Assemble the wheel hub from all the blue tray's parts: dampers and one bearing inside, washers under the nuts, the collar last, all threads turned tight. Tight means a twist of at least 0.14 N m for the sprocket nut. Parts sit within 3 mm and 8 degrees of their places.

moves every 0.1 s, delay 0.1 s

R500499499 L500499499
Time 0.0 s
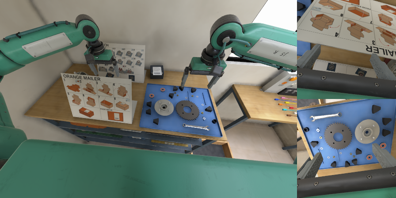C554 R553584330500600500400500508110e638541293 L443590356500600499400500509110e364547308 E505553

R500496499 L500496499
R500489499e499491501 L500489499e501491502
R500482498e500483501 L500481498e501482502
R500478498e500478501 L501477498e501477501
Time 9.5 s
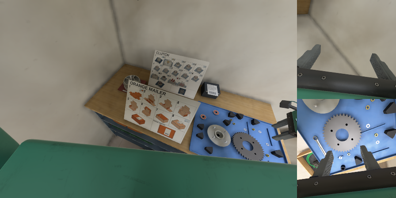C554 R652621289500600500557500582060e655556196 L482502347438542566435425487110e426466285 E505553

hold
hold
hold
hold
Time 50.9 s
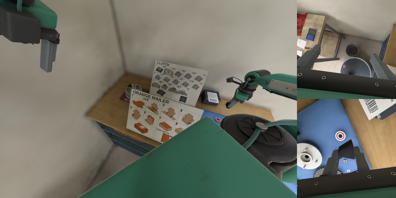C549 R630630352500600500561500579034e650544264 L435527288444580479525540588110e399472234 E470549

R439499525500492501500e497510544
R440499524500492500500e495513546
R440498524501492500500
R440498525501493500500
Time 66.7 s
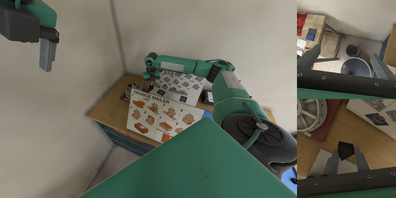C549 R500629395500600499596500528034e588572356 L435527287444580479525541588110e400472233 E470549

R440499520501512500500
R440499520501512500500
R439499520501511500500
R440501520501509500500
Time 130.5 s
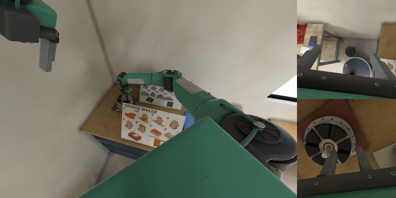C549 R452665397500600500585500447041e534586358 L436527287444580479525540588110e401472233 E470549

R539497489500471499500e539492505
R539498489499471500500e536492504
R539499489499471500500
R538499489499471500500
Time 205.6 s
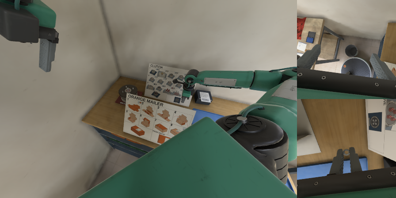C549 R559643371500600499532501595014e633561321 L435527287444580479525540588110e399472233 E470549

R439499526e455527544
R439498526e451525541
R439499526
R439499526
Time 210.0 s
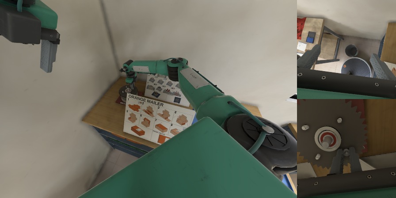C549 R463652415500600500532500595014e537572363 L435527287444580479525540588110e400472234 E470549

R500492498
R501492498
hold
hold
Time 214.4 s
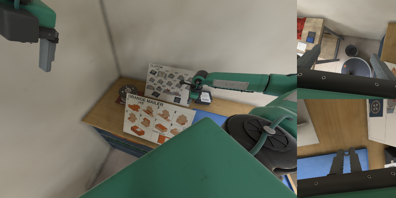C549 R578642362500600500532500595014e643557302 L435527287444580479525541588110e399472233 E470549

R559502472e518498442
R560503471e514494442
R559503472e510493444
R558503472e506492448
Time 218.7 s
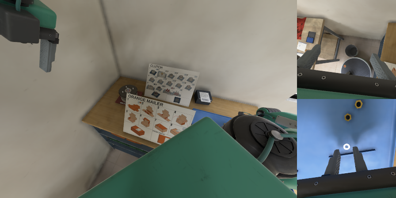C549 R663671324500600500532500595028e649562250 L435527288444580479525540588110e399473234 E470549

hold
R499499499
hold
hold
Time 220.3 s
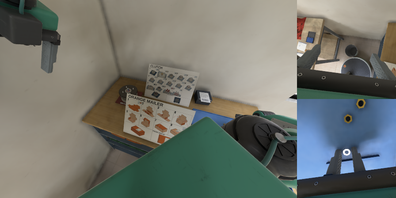C549 R663678324500600500532500595023e649566252 L435528288444580479525540588110e399473235 E470549

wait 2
R500501498500500500495
R500496498
R499487498
R498470499
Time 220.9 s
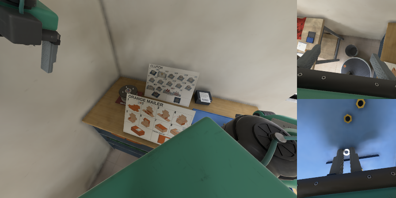C549 R663677324500600500532500595014e649564251 L435528288444580479525541588110e399473234 E470549

R496454500e499478486
R487444504e498477485 Le501502500
R476442510e498476491
R463450517e499480499
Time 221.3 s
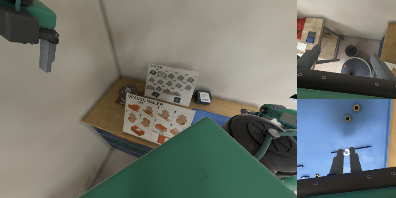C549 R659657326500600500532500595014e648553245 L435527287444580479525540588110e398472234 E470549

R452463522e501487510
R443478526e503496521
R439488527e505500530
R437496527e505506536
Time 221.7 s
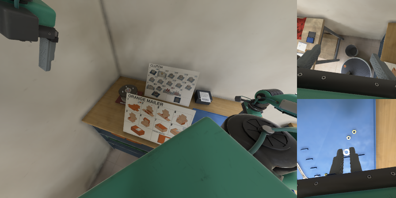C549 R638643335500600500532500595014e650550253 L435526288444580479525541588110e399472234 E470549

R438498527e503507544
R439500526e501510548
R438498527e499510551
R438499527
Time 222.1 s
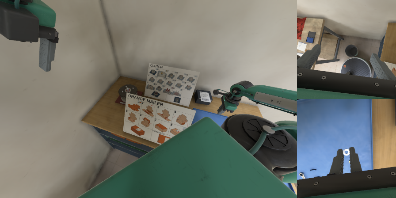C549 R612643347500600500532500595014e650553272 L435526287444580479525541588110e399472234 E470549

R438500526
R439499526
R439498526
R438498527
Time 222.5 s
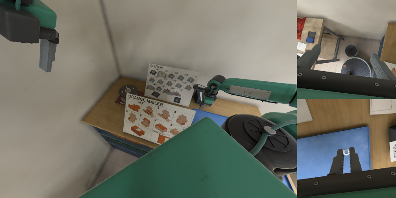C549 R589643357500600500532500595014e647556292 L435527287444580479525540588110e399473234 E470549

R439499527
R439499526
R439499526
R439499526e457505556
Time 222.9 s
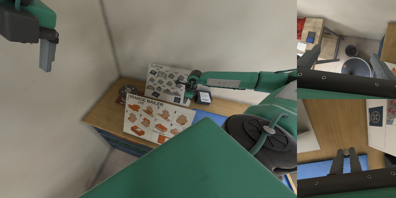C549 R562643369500600500532500595014e635559318 L435527287444580479525540588110e399472234 E470549

R439498527e452502553
R439498527
R439499526
R439499526
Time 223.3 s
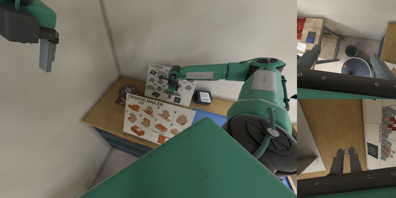C549 R536643381500600499532501595014e615560341 L435527287444580479525540588110e399472233 E470549

R439498527
R439498526501500500500
R439499526e439504526
R438499527e436503522
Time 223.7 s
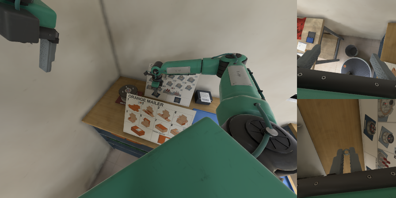C549 R506643394500600499532501595014e585563358 L435527287444580479525540588110e399472233 E470549

R439498527e433504518
R439498527
R439499527
R445503525
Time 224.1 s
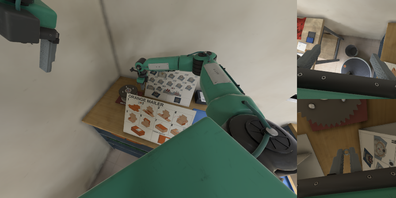C549 R480643406500600499532501595014e557565364 L435527287444580479525540588110e400472233 E470549

R452507521
R471513513
R490515505
R502510501
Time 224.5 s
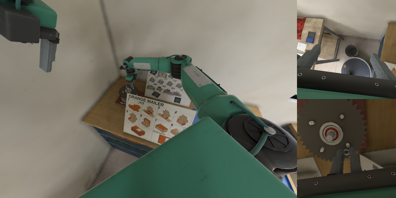C549 R464647413500600499532501595014e539570362 L436527287444580479525540588110e401472233 E470549

R503503499
hold
hold
R499501499
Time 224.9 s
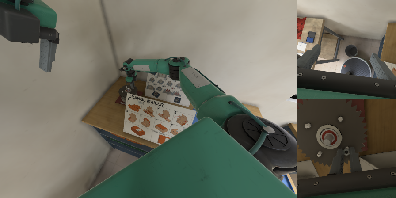C549 R463649414500600500532500595014e539571363 L436527287444580479525540588110e400472233 E470549

R500503500
R501505500
R501506499
R500506498
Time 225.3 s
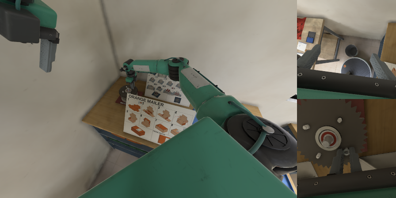C549 R464651414500600500532501595014e538572362 L436527287444580479525540588110e400472233 E470549

R500508498
R501508498
R501508498
hold
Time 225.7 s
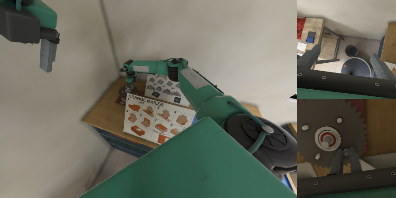C549 R463652415500600500532500595014e537573363 L435527287444580479525540588110e400472234 E470549

hold
R501501498
R500497498501500501500
R500496498503500506500
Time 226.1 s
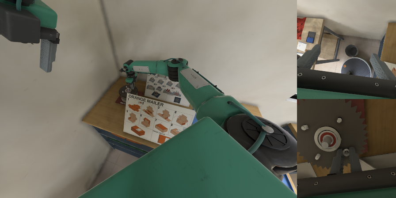C549 R463652415500600500532500595014e538572362 L435527287444580479525540588110e400472234 E470549

R501496498504500512500
R502497498505500516500
R501497498505499517500
R500498498506499517500
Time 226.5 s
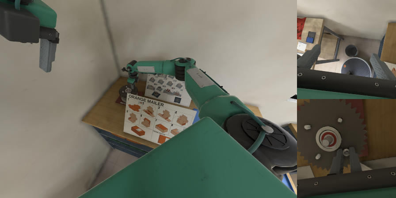C549 R464651414482598506532500595014e553573363 L436527287444580479525540588110e400472233 E470549

R499498499506500516500
R499499498505500516500
R500498498505500515500
R500498498503500510500
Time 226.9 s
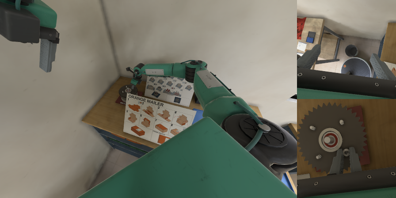C549 R464651414459590514532500595014e566577361 L436527287444580479525540588110e400472233 E470549

hold
hold
hold
hold
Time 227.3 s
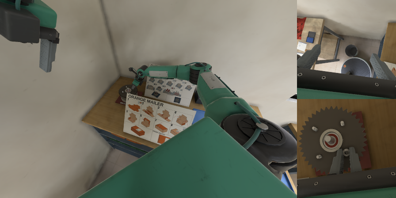C549 R463650414454587515532500595014e567578361 L435527287444580479525540588110e400472233 E470549

hold
R501498498
hold
hold
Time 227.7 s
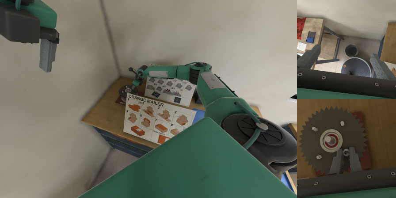C549 R464650414454587515532500595014e568577361 L436527287444580479525541588110e400472233 E470549

R500499498
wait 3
R499499499
R499500499
R499501499
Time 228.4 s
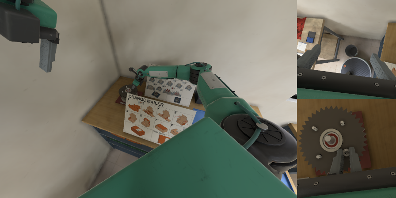C549 R464651414454587515532500595014e567578361 L436527287444580479525541588110e400472233 E470549

R500501499
R500501498
R500501498
R500502498
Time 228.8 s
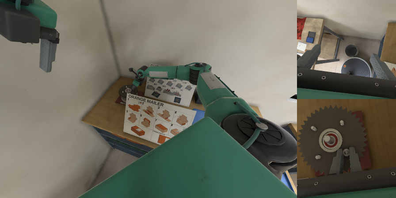C549 R464651414454587515532500595014e567578361 L436527287444580479525541588110e400472233 E470549

hold
hold
hold
R500499498500500500510
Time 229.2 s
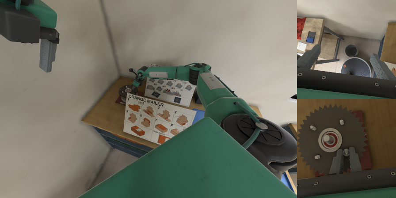C549 R464652414454587515532500595014e567578361 L436527287444580479525541588110e400472233 E470549

R500498498500500500509
R500498499
hold
hold
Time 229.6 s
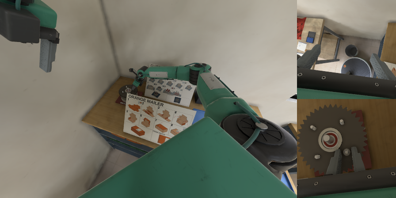C549 R464652414454587515532500595023e567578361 L436527287444580479525540588110e400472233 E470549

hold
R499494498
R499487498
R508479495
R522474489e525483498
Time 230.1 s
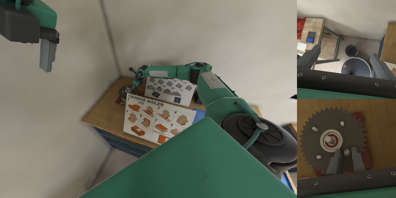C549 R465648413454587515532500595023e570576361 L436527287444580479525541588110e400472233 E470549

R540478482500500499500
R553489476499500498500
R562498473499500497500
R564500472498500496500
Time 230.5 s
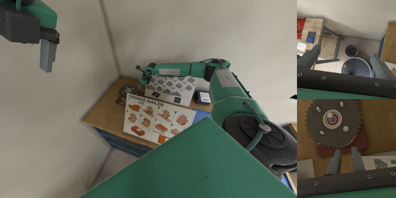C549 R485642405456589515532499595023e590570355 L436527287444580479525540588110e400472233 E470549

R563501471498500496500
R562501471498500496500
R562500472498500496500
R563500472498500495500
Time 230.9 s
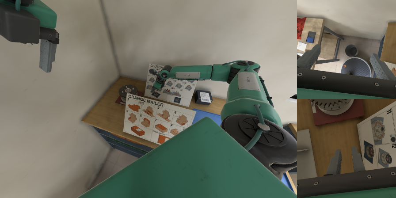C549 R509643395461591514532500595023e607568346 L435527287444580479525541588110e399472233 E470549

R563500472498500495500
R563500472498499496500
R563500472498499496500
R563500472498500495500
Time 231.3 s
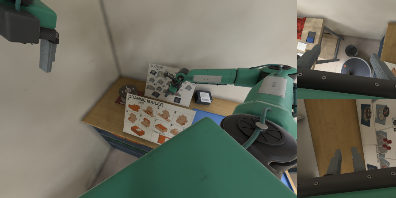C549 R536643384466593512532500595023e626563330 L435527287444580479525541588110e399472233 E470549

R563500472498500495500
R562500472498500496500e527486454
R563500472498500496500e525487452
R562499472498500496500e520488453
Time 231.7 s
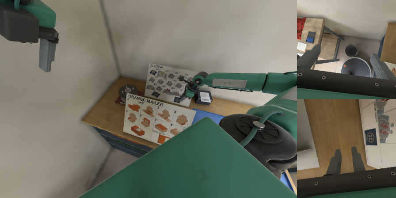C549 R563643373472596509532500595023e640556310 L435526287444580479525541588110e399472233 E470549

R562499472499500495500e518487451
R562500472499500495500
R562499473498500496500
R562499473498500496500
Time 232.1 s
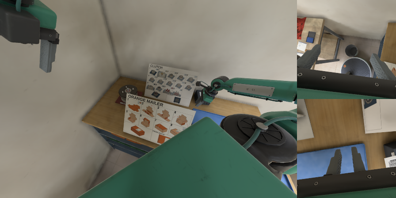C549 R593644360479597507532500595023e648549284 L435527287444580479525540588110e399473234 E470549

R563500473498500495500e505489460
R562500472499500495500e503491461
R562499472499500496500e501492464
R562499472498500496500e499491470
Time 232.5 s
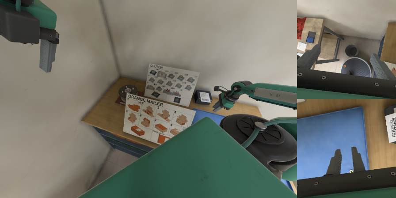C549 R620644349485599505532500595023e650544267 L435527287444580479525541588110e399473234 E470549

R563499472498500495500e499494472
R563499473499500495500
R562499473499500495500
R562500472498500495500e498499484
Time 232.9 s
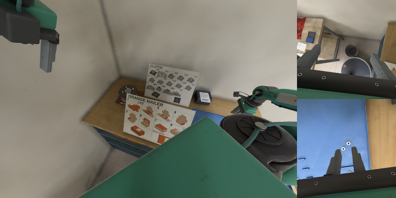C549 R648644338491600503532500595023e649542256 L435527288444580479525540588110e398473234 E470549

R562501472498500496500e499504486
R561505473499500496500e500507491
R558516473499500495500e501510497
R551531477499500496500e503520505
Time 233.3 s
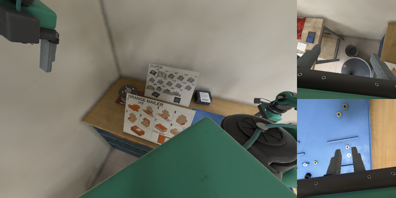C549 R674648327497600501532500595023e649544251 L435527288444580479525540588110e398473234 E470549

R539542483499500497500e504526512
R525550489e504530517
R512545495500500498500e503527516
R504532498e501521512 Le501500501
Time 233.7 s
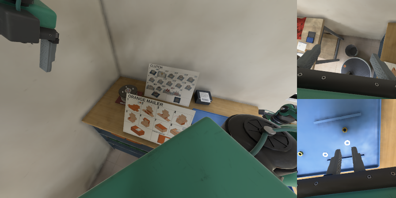C549 R686667322499600500532500595023e650556256 L435527288444580479525541588110e398473234 E470549

R500517499e500512506
hold
hold
hold
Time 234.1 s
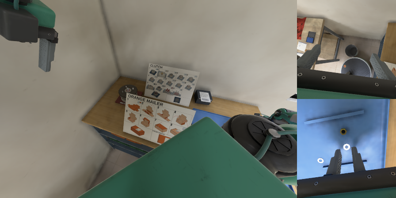C549 R686671322500600500532500595023e650559258 L434527287444580479525540588110e398473234 E470549

hold
hold
R499499499
R498500499
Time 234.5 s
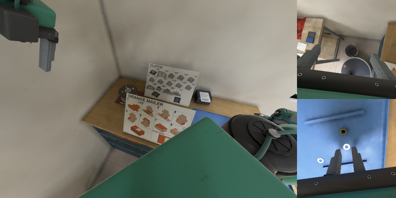C549 R686672322500600500532500595023e650559258 L435527288444580479525541588110e398473234 E470549

hold
hold
hold
R500502500
R500505500
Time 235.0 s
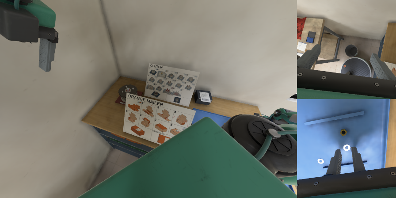C549 R686672322500600500532500595023e650559258 L435527288444580479525540588110e398473234 E470549

R500508500
R500510499
R499509499
R499506499
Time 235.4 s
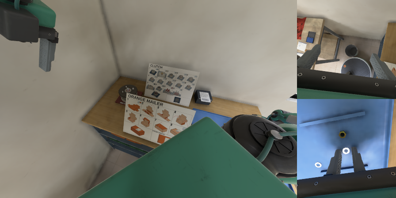C549 R686676322500600500532500595023e650561260 L435527288444580479525541588110e398473234 E470549

hold
hold
hold
R500500499500500500487
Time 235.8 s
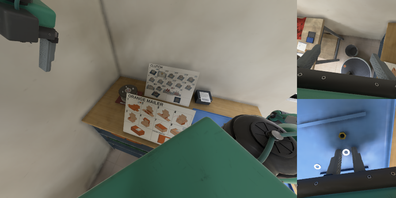C549 R686677323500600500532500595023e650562260 L435527288444580479525540588110e399473234 E470549

hold
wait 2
R499499498500500500495
R499495498
R500488499
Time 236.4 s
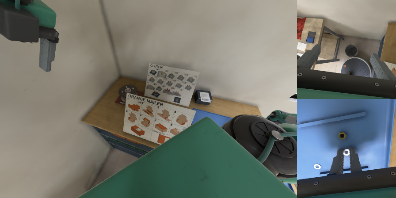C549 R686677322500600500532500595014e650561260 L435527288444580479525541588110e399473234 E470549

R499473499
R496458499e499477487
R489446502500501500500e498470484
R479442506500502500500e496465484
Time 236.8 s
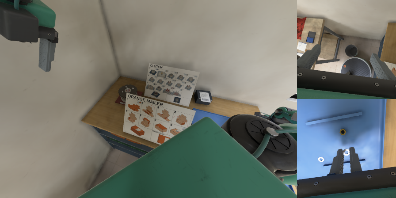C549 R685667322500600500532500595014e650555256 L435527287444580479525541588110e398473234 E470549

R464448511500503500500e495466488
R452460516500503501500e496474495
R443476519500504501500e497480502
R438488520500504501500e499487511
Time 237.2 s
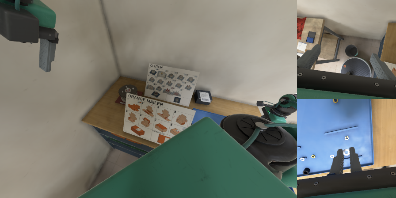C549 R669645328500600500536500593014e648539252 L435527288444580479525540588110e399473234 E470549

R436495521500504500500e500492517
R437498521500504500500e502498521
R436499520501504501500
R436499519501504501500
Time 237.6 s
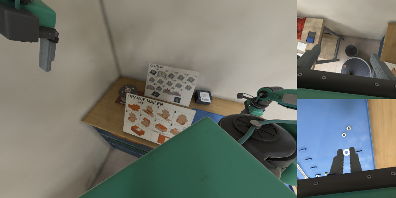C549 R645643336501600499541500591014e648537258 L435527288444580479525541588110e399473234 E470549

R436500520500504500500e501506534
R436499521500504500500e501512536
R437499520500504501500e500515537
R436499520500505501500e497517544
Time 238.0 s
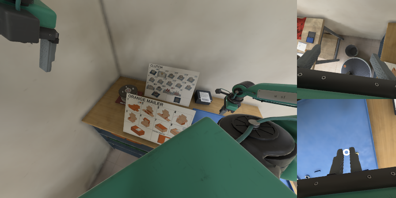C549 R618643345501600500546500589014e649539272 L435527287444580479525541588110e399473234 E470549

R437499520500505500500e495519547
R437499520501504500500
R436499520501504500500
R436499520500504500500
